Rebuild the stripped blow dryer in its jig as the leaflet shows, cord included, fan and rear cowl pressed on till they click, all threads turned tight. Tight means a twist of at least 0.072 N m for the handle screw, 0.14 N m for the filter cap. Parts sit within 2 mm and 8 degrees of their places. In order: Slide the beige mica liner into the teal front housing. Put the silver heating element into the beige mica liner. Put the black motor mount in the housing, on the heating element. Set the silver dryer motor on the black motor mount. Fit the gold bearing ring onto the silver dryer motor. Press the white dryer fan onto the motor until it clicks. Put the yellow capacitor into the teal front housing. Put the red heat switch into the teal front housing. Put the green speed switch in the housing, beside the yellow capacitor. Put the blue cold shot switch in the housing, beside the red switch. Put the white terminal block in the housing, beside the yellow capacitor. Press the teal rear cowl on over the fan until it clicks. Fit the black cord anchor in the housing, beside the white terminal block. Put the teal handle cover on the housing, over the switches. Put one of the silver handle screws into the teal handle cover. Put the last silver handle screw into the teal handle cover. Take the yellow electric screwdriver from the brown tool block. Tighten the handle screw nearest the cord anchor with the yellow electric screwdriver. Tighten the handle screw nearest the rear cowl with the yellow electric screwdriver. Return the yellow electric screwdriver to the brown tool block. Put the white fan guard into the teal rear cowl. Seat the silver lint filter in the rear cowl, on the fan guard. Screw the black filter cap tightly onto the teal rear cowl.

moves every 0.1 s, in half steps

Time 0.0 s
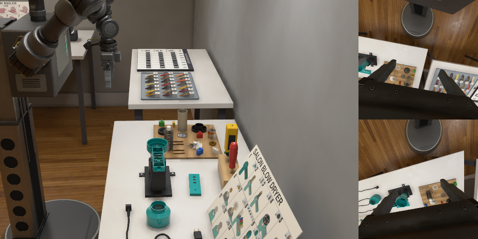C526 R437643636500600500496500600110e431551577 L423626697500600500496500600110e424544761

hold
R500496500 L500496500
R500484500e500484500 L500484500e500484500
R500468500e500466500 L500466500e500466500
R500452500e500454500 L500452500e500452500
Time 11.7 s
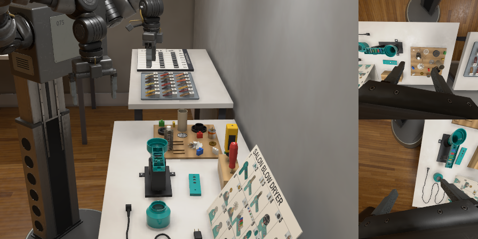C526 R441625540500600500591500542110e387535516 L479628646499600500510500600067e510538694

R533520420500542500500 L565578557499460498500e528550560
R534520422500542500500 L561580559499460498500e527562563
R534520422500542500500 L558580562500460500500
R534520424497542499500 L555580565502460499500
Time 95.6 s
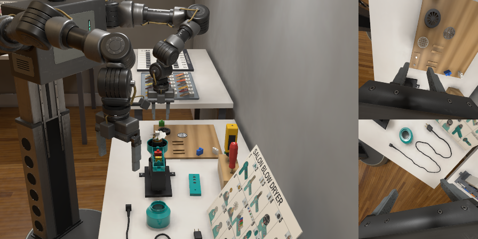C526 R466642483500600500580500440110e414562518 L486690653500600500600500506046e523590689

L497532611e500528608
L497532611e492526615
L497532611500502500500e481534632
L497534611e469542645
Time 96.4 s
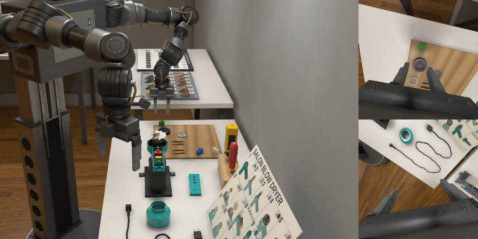C526 R466642483500600500580500440110e414561518 L486703696499600500600501506046e512601741

L499538575e442512588
L500542540e467518544
L501532515e487516511
L501518502e496510501
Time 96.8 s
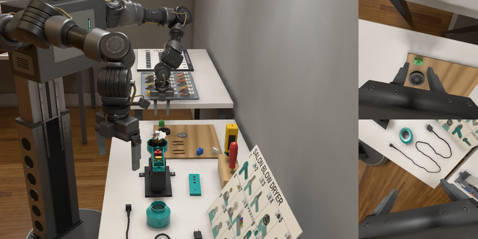C526 R466642483500600500580500440110e413561518 L486709704499600500600501505046e504603753

L501506496
hold
hold
hold
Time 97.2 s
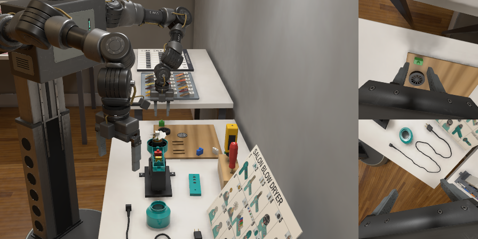C526 R466642483500600500580500440110e413561518 L486710704500600500600500505046e504604752

hold
hold
L500520500502502499496
L499538503
L499548503500504500496
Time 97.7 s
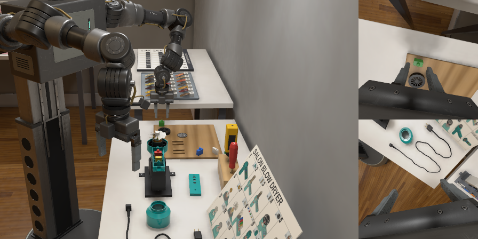C526 R466642483500600500580500440110e413561518 L486714704500600501600500505042e505606751

L499542503
L500528500
L500514500
hold
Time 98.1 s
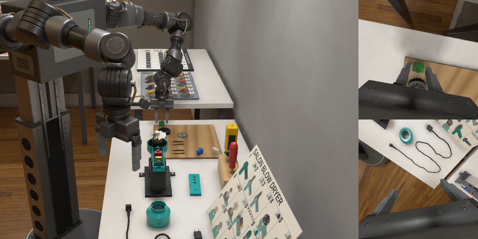C526 R466642483500600500580500440110e413561518 L486720704500600500600500503038e505609750

hold
hold
L500500500500500500496
hold
hold
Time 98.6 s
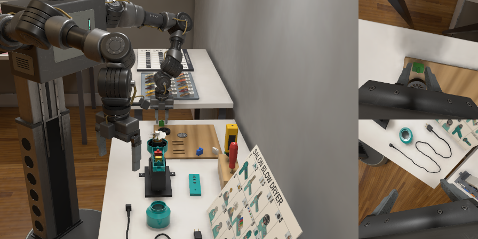C526 R466642483500600500580500440110e413561518 L486720704500600500600500503034e505609750

L498500501500500500496
hold
L500498500500500500496
hold
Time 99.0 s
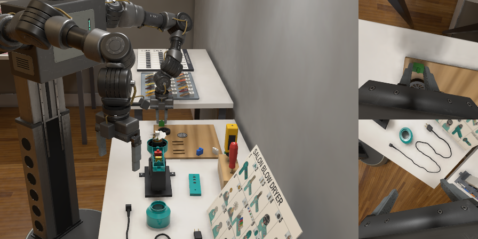C526 R466642483500600500580500440110e413561518 L485720704500600500600500503027e505609750

L499500498500500500496
hold
L500500500500500500496
hold
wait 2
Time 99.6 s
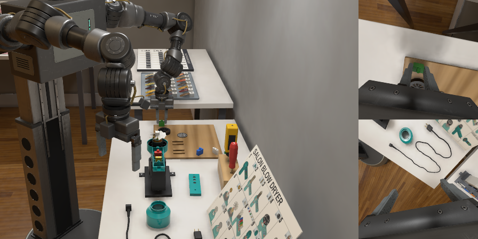C526 R466642483500600500580500440110e413561518 L486720704500600500600500503027e505609750

L499470498
L499440492
L499414475
L498408454e532464463
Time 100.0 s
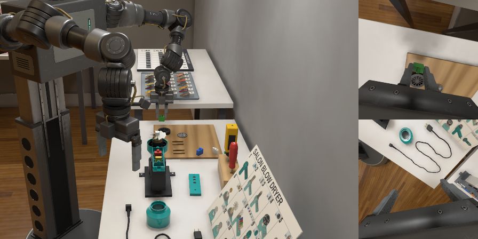C526 R466642483500600500580500440110e414561518 L485710702500600500600500503027e505605751

L500414430
L503432412502500499500
L504448397
L503460389
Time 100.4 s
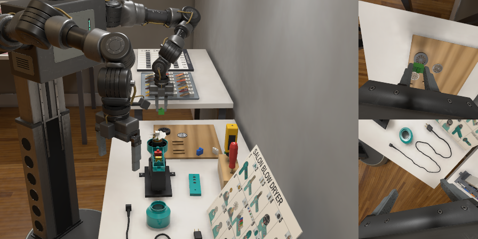C526 R466642483500600500580500440110e413561518 L486696686500600500600500503027e516601733

L503466389
L500466387500498500500e534472358
L500466387
L501466389
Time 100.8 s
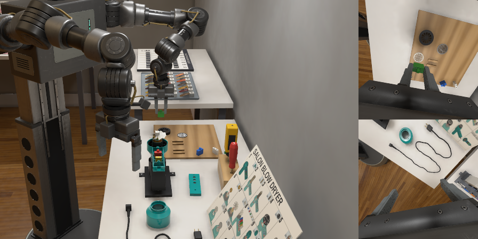C526 R466642483500600500580500440110e414561518 L486689665500600500600500504027e523596705

L501466389e505456383
L501466389e497446384
L501466389e488450388
L500464387500498500500e484460402
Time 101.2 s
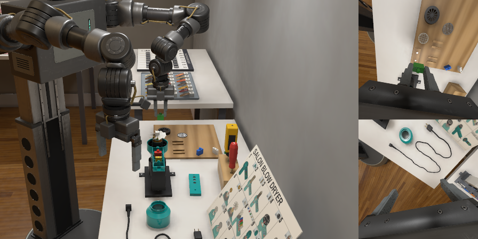C526 R466642483500600500580500440110e414561518 L487683643500600501600500504027e523587683

L500466387e481470411
L503466389e476472415
L503466390
L503464389
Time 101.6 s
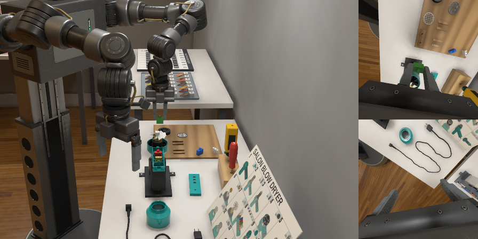C526 R466642483500600500580500440110e413561518 L487676621500600501600500505027e518581665

L501466389498498501500e464472422
L500466387e453456415
L501466389e450456418
L501466389
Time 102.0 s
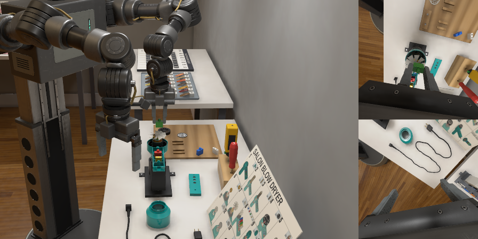C526 R466642483500600500580500440110e413561518 L487669599500600500600500506027e509574649

L501474389
L503488390499498498500
L502526404
L501562425
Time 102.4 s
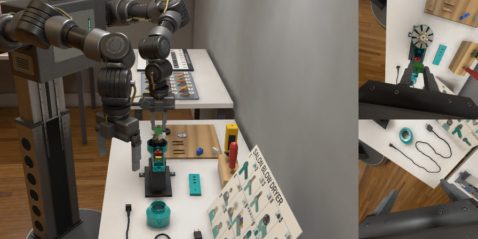C526 R466642483500600500580500440110e414561518 L487667578500600501600500507027e498575633

L502576457
L502568482
L502544499
L501522504
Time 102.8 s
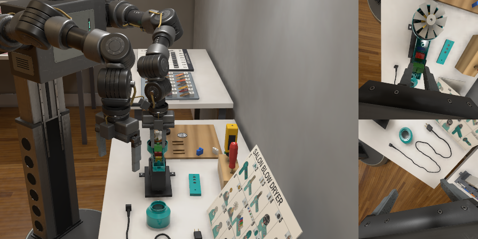C526 R466642483500600500580500440110e413561518 L488680572500600500600500507027e493585627

L501508504
hold
hold
L500500500
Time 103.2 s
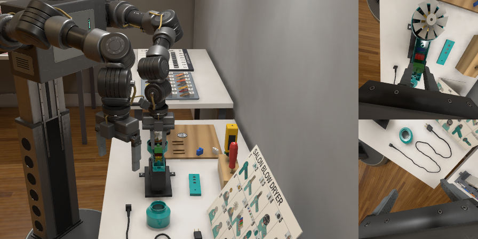C526 R466642483500600500580500440110e414561518 L488681572500600500600500507027e493585627

hold
hold
L499522503
L499542503
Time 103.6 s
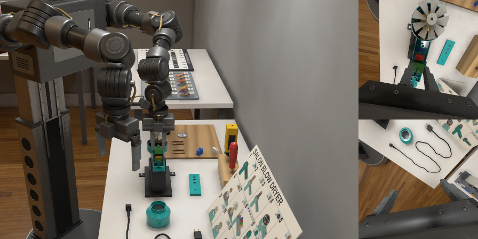C526 R466642483500600500580500440110e414561518 L488683572500600500600500507027e493586627

L499546503
L503532501500498500500
L500518500
L500510500
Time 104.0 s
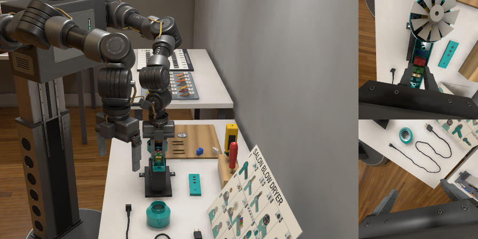C526 R466642483500600500580500440110e414561518 L488690572500600500600500508027e492592626

hold
hold
hold
L500500500500500500510
L500500500500500500508
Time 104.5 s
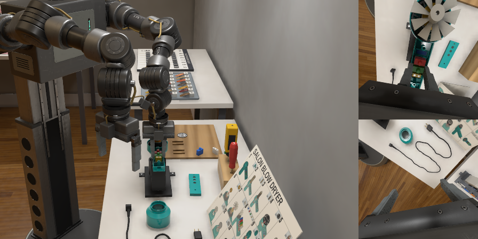C526 R466642483500600500580500440110e414561518 L488690572500600500600500508028e492592626

hold
hold
L499496503
L501470502
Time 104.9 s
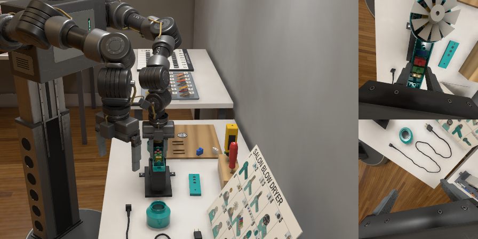C526 R466642483500600500580500440110e414561518 L488689572500600501600500508035e492592626

L509446507500498500500
L537450527500488500500
L566478555500478500513
L589504572500470500500e563500569
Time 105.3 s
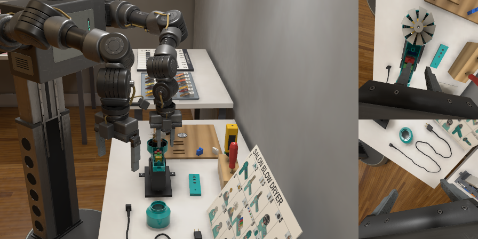C526 R465642483500600500580500440110e414561518 L496682579500600500598499518035e498586632

L594520579501468502500e560510572
L592528584501468502500e557514575
L583528589500468500500e555516582
L570526596499468498500e552514592
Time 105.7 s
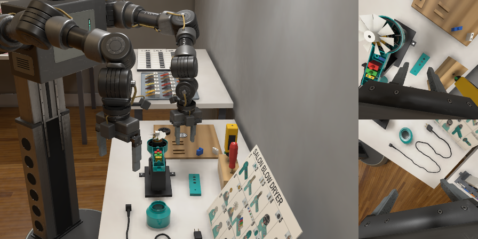C526 R466642483500600500580500440110e414561518 L514687596500600500592500539048e510589648

L562524603500470500500e549514595
L554526610500470500500e544514601
L547526613500472500500e539512603
L541526615500472500500e533512605
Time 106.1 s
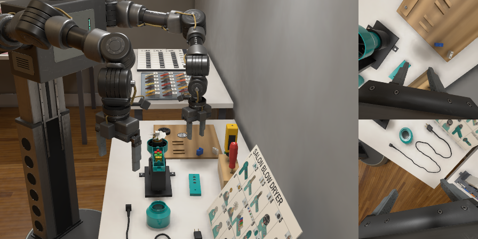C526 R466642483500600500580500440110e414561518 L524692617500600500583500556048e519591667

L537526614500474500500e527512601
L530546602500476500500
L523566583500480500500
L515576554500486500500
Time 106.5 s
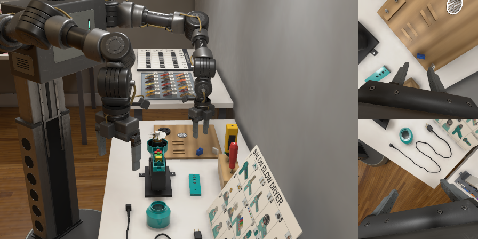C526 R466642483500600500580500440110e414561518 L529702636500600500573500568048e523596684

L509568524
L501546504
L499522498
L499506498
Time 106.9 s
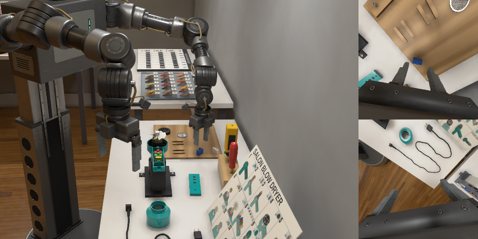C526 R466642483500600500580500440110e413561518 L530710637500600500572500569048e522603686

hold
hold
hold
hold
